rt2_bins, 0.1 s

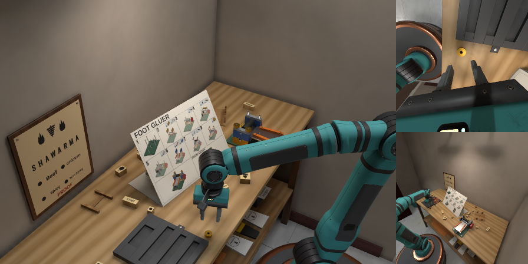R 394 234 79, 0 -1 -100, 93 38 0, 41. Base. Camera -43 1081 1110, 41 -70 -58, -86 -51 2

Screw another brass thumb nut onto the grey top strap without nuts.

0 127 130 124 128 127 130 159 128 128 128
